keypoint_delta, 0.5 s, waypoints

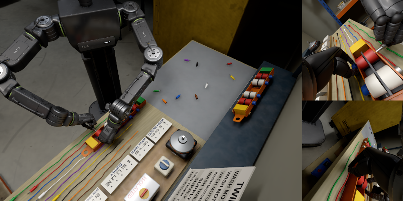R -292 858 488, 26 94 -22, 63 0 77, 0, tips 12 34 104, 15 43 105, 6 37 58, -8 35 51, -18 34 46. L -206 858 418, -5 100 4, 62 0 78, 5, tips 13 -27 104, 13 -51 105, 5 -38 52, -8 -36 47, -18 -35 43. Base. Camera 1748, 1 79 61, 100 -1 0

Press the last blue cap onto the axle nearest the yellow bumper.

R513500490497500496503500503t501503499i501496498m500500500r500500500l500500500 L499501501496499496502499504t502481493i503517493m500500500r500500500l501501501 B500500500
